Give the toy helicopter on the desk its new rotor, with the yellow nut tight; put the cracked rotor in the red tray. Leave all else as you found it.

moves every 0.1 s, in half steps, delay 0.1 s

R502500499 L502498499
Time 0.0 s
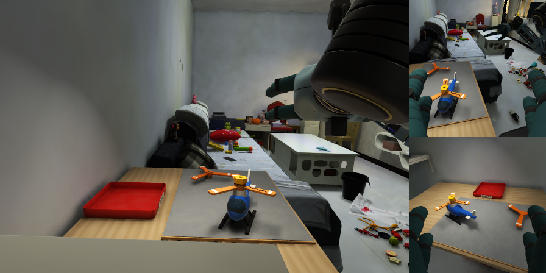C510 R597516471409524466467508594112t519434631i519566631m481566631r481434631e682539433 L543503345525517595597496476112t519566631i519434631m481434631r481566631e599520276

B503497500
B509489500
B518479500
B527469500
B534462500
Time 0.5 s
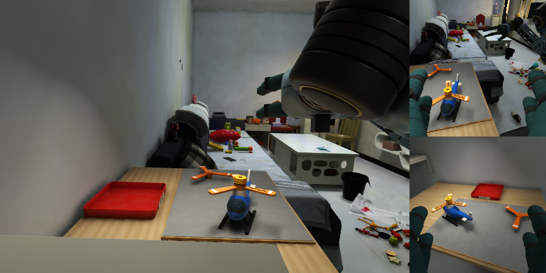C510 R592516476409524466467508594112t519434631i519566631m481566631r481434631e679539437 L539502349524517595597496476112t519566631i519434631m481434631r481566631e595520281

B538456500
B540454499
B541454499
B538457500
B533462500
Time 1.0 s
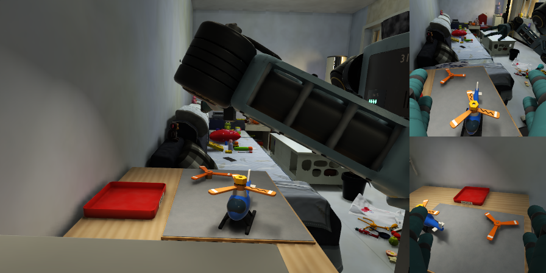C510 R569516500409525466467508594112t519434631i519566631m481566631r481434631e657539459 L515503374525517595597495476112t519566631i519434631m481434631r481566631e574520303

B527469500
B519478500
B510489500
hold
hold
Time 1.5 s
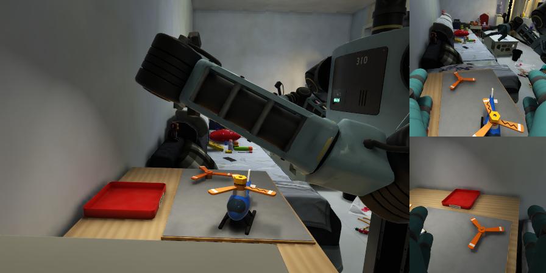C510 R558517512409525466467509594112t519434631i519566631m481566631r481434631e644539473 L504503386525518595597495476112t519566631i519434631m481434631r481566631e561520316

hold
hold
hold
hold
hold
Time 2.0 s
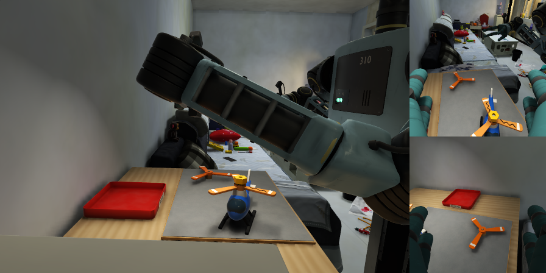C510 R558516511409525466467508594112t519434631i519566631m481566631r481434631e644539473 L504503385525517595597495476112t519566631i519434631m481434631r481566631e560520316

hold
hold
hold
R499502498t500501500i500499500m500499500r500501500 L502502501498500501500t500499500i500501500m500501500r500499500
R488516493502494491500t500512500i500488500m500488500r500512500 L507518504491502505500t500488500i500512500m500512500r500488500
R470534484503488482500 L516538510478504511500
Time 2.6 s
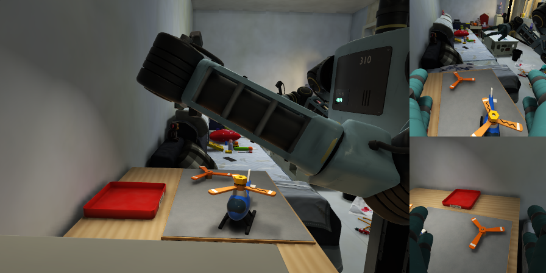C510 R558517511409525466467508594112t519435631i519565631m481565631r481435631e644539473 L504503385525518595597496476112t519565631i519435631m481435631r481565631e560520316

R448556472504478472500t500511500i500489500m500489500r500511500 L528564523463508517500t500489500i500511500m500511500r500489500
R429572459505470461500t500511499i500490499m500490499r500510499 L541582538451512525500t500489500i500511500m500511500r500489500
R422578442510464457500t500511500i500490500m500490500r500510500 L550592548445516531500t500489500i500511500m500511500r500489500
R424578429515458454500t500511500i500489500m500489500r500511500 L557592552442522536500t500489500i500511500m500511500r500489500
R437572415518454457500t500505500i500489500m500489500r500511500 L559586551441526539500t500489500i500511500m500511500r500489500
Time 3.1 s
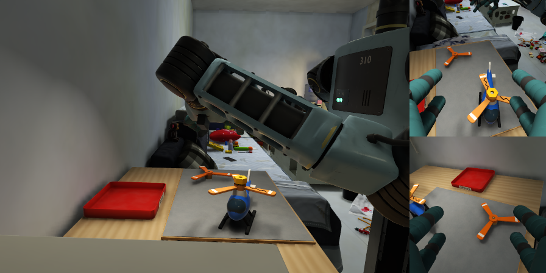C510 R546529503424544452453513587077t519455631i519548631m481548631r481452631e643538484 L511518391526547584595501469077t519546631i519453631m481453631r481547631e561520315

R448564403520452456500t500505500i500496500m500496500r500504500 L556578548441528541500t500489500i500511500m500511500r500489500
R462554393519450459500t500504500i500496500m500496500r500504500 L551570545442530542500t500496500i500510500m500510500r500490500
R473546383518448461500i500496500m500496500r500504500 L546560541442532542500t500496500i500504500m500504500r500496500
R484540371516444464500t500510499i500485498m500485498r500515498 L539548539442532542500t500499500
R494536362517442466500t500503500i500495500m500495500r500504500 L532538536442532542500t500493499i500507499m500507499r500493499
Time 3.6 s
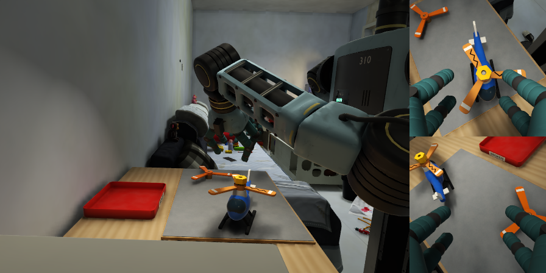C510 R538541482459568439431520569061t519462631i519539631m481539631r481461631e633533506 L520534400522582552585509449054t519535631i519465632m481465632r481535632e557517318

R505534357514440469500t500499500i500501500m500501500r500498500 L527528534442532542500t500499500i500501500m500501500r500499500e450448555
R513534356512442471500 L524524532443530538500t500495499i500509499m500509499r500491499e446428556
R517538370508448479500t500497500r500496500 L523526527445524533500t500502500i500499500m500499500r500501500e450420555
R515540389507458488500 L520532519452518527500e458424554
R509538418503470495500 L517534514466516519500e473448542
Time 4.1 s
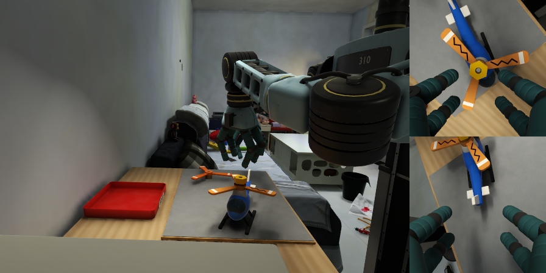C510 R539549455498578438414530541058t519463631i519537631m481537631r481462631e609526522 L525541407505599512571505429046t519531631i519470631m481470631r481530631e547506329

R502530443501480502500i500501500m500501500 L516534512480516510500
R500518466 L511524509
hold
L504504501
hold
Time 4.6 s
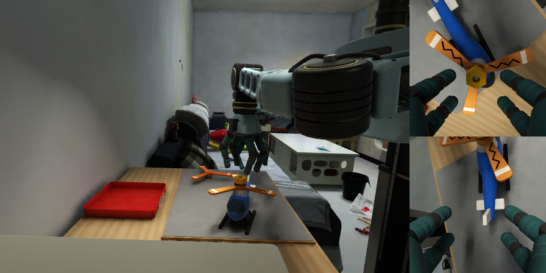C510 R540554446505579439410530531059t519462631i519538631m481538631r481462631e599527522 L527546408500600499565500424050t519533631i519467631m481467631r481533631e543500335

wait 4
R503498497 L503498497
hold
hold
hold
R502510499t500506500i500494500m500494500r500506500 L501508498500502500500t500495500i500505500m500505500r500495500
R502520499t500512500i500488500m500488500r500512500 L501516498500504500500
R502534499t500512500i500488500m500488500r500512500 L499528498t500495500i500505500m500505500r500495500
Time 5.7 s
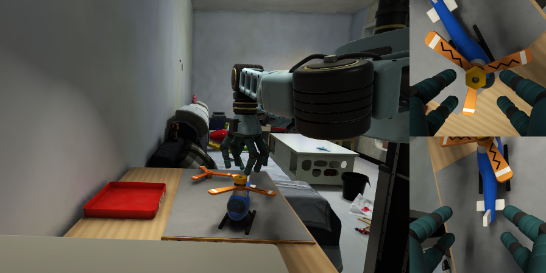C510 R540555446505579438410530531054t519465631i519535631m481535631r481464631e599527522 L527546408500600500564500423046t519531631i519469631m481469631r481531631e543501334

R502540499502502499500t500512500i500488500m500488500r500512500 L499534498500506500500t500495500i500505500m500505500r500495500
R502542499t500512500i500487500m500487500r500512500 L498534501t500498499
R500538500t500508500i500491500m500491500 L500530500500504500500t500490498i500515496m500515496r500485496
R502530501t500506498i500489497m500489497r500510497 L500524500t500496500i500506499m500506499r500494499
R502522501t500503500i500495500m500495500r500505500 L499518498501504502500t500490497i500515495m500515495r500485495
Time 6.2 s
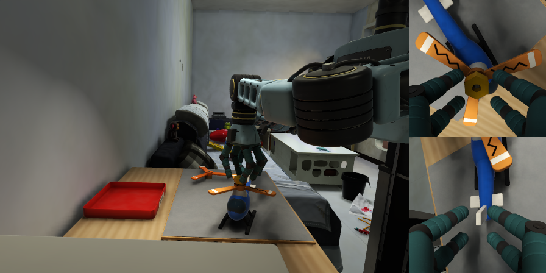C510 R540563446505579439410530532020t519483631i519518631m481518631r481481631e601528521 L526553409500600499562499421027t519522630i519479630m481479630r481521630e544503335

Rt500507498i500490497m500490497r500510497 Lt500503502i500495502m500495502r500505502
Rt500513495i500482492m500482492r500518492 L501504498t500504501
Rt500502499i500496499m500496499r500503499 L503502497502500499500i500490503
R501500498t500496503i500506503m500506503r500494503 Li500495501
Rt500495503i500508503 Li500498500m500498500r500502500
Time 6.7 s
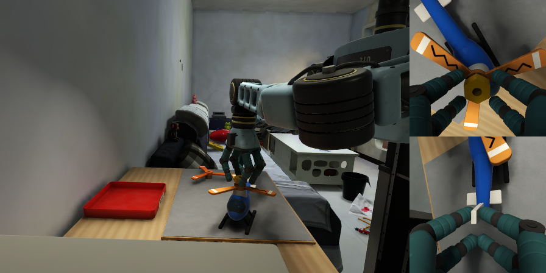C510 R540565446504579439410530532004t519489629i519509629m481507628r481492628e602529520 L526555408500600500561500421031t519524631i519476631m481477631r481523631e544504334

Rt500496502i500508503 L502498499500500500500
Rt500499500i500503501m500503501
Ri500499500
Ri500498499 Lt500495500i500505500m500505500r500495500
L501500498500494500500
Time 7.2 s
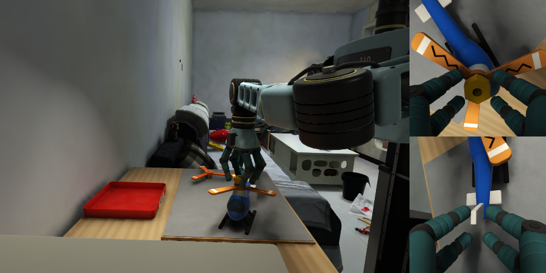C510 R540565446504579439410530532015t519485631i519516632m481514631r481485631e602529520 L526555409500600500561500421032t519524631i519476631m481476631r481524631e544504334

L501500498500488500500i500505500m500505500r500495500
Lt500496500i500505500m500505500r500495500
Lt500496500i500505500m500505500r500495500
Lt500496500i500505500m500505500r500495500
Lt500496500i500505500m500505500r500495500
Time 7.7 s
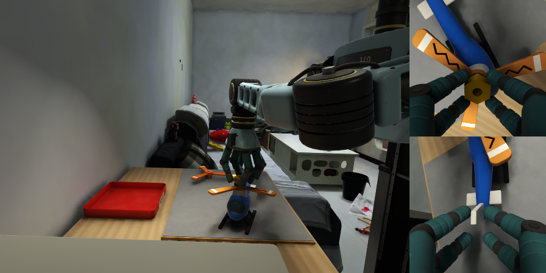C510 R540565446504579439410530532013t519485631i519514631m481514631r481485631e602529520 L526555408500600500565500424018t519517631i519483631m481484631r481516631e544504334

L502500499t500496500i500501500m500505500r500495500
Lt500501500m500505500r500495500
Lt500501500m500505500r500499500
Lt500496499i500508498m500506498r500494498
Lt500487495i500518492m500515492r500484492
L501502498500498500500t500482492i500525487m500522487r500475486
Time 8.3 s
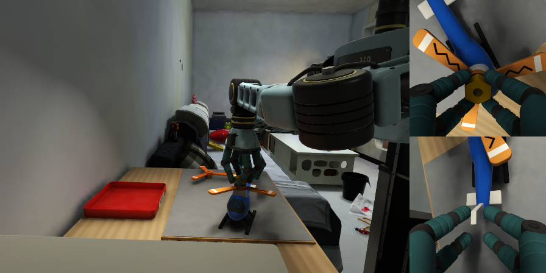C510 R540565446504579439410530532013t519485631i519514631m481514631r481485631e602529520 L526555409500600500565500424013t519514631i519486631m481490631r481512631e544504335

L501500498500490500500i500524488
L501500498500478500500m500518490r500484492
L502498499501466502500t499484492i500525487m500519489
L502498499501454502500t499482491i500527485m500522487r500482490
L502498499501440502500t499479489i500529483m500525484r500479487
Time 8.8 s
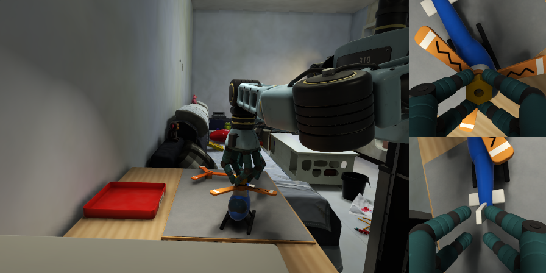C510 R540565446504579439410530532015t519485631i519515631m481514631r481485631e602529520 L526555409500600500574500432008t520512630i519488630m481493629r481505628e544504335

Ri500499500 L501498498500424500500t499478489i500530482m500526483r500478486
L501498498500398500500
L501498498500376500500e508524506
Ri500498500 L502498499500360500500
Ri500499500 L504500499500354500500
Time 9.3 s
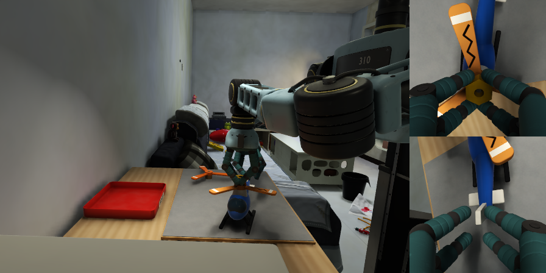C510 R540565446504579439410530532014t519485631i519515631m481514631r481485631e602529520 L526555409500600500599500488007t520511630i519489630m481494629r481505628e545507335

L502500499500352500500
L501500498500350500500e503510503
L501500498500350500500
L502500499500350500500e501506504
L502498499500350500500i501530481r501478487e498498501
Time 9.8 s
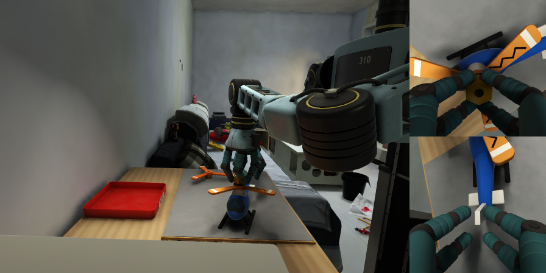C510 R540565446504579439410530532014t519485631i519515631m481514631r481485631e602529520 L526555408500600500562499578007t520511630i519488630m481494629r481505628e547511335

R502498499 L502498499498350501500
L502498499498350501500e498496501
L502498499500350500500e498496501
L501498498500350500500
L501498498500350500500e500500500
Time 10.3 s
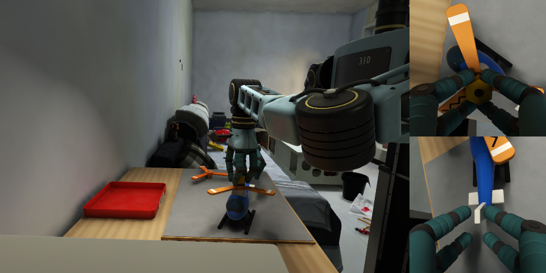C510 R540565446504579439410530532014t519485631i519515631m481514631r481485631e602529520 L526555409500600500465500594007t520511630i519488630m481494629r481505629e546511336

L503498497500352500500e500500500
L501500498500352500500i501531481m501525484r501479487
L501500498500350500500e499496498
L501498498500350500500
L501498498500350500500t498479489i501531480m501525484r501479487e500500500
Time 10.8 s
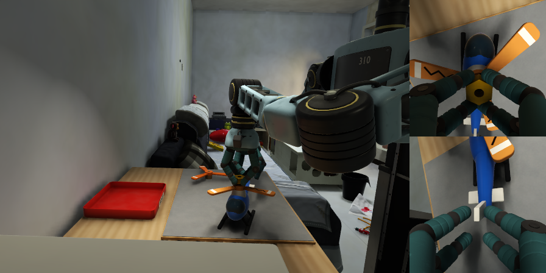C510 R540565446504579439410530532014t519485631i519515631m481514631r481485631e602529520 L526555409500600500402500519007t520511630i519489630m481494629r481505629e547511336

L503498497500350500500i501531480m501525484r501479487e498496501
L504498499500350500500i501531480m501525484r501479487
L502498499500350500500i501531481m501525484r501479488
L502500499500350500500i501531481m501525484r501479488
L502500499500358500500i501531480m501525484r502479487
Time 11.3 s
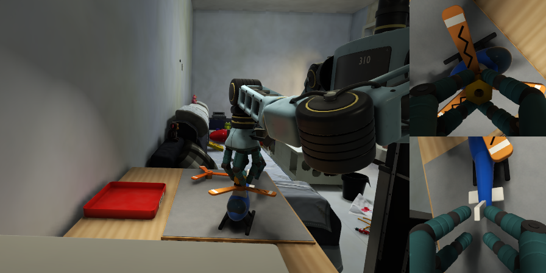C510 R540565446504579439410530532014t519485631i519515631m481514631r481485631e602529520 L526555409500600500433500426007t520511630i519489630m481494629r481505629e547511336

L504498499500396500500i501531480m501525484r502479487
Li501531480m502525484r502479487
Li502531480m502525484r502479487
L502500499t498479488i502531480m502525484r502479487
Li502531480m502525484r502479488
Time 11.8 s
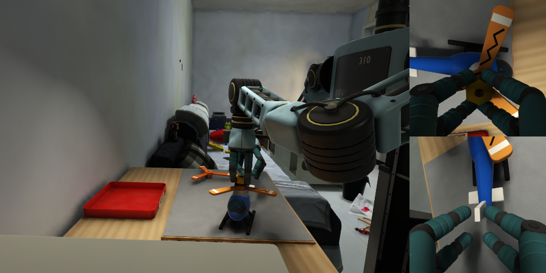C510 R540565446504579439410530532014t519485631i519515631m481514631r481485631e602529520 L526555409500600500482500402007t520511630i519489630m481494629r481505629e548515337

Li502531480m502525484r502479488
Lt499484492i501524486m501519489r501484491
L503502497500510500500t499494498i501509497m501507497r501494498
L503504497500520500500t500501500i500499500m500499500r500501500
L504506499t500503500i500497500m500497500r500503500
L504506499500512500500t500505500i500496500m500495500r500505500
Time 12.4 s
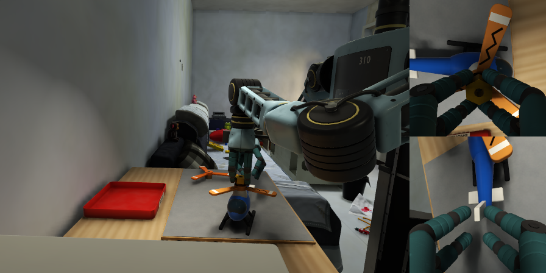C510 R540565446504579439410530532014t519485631i519515631m481514631r481485631e602529520 L526555409500600500477500403011t520513630i519486631m481492629r481507629e548514337

Lt499518500i500483500m500479501r500522501
L501502498500508500500t499520500i500481499m500477501r500527501
L501498498500530500500t498517500i500488500m500484501r500527501
L501496498500558500500t499503500i500496500r500512500
L501496498500594500500t499497501r500501501
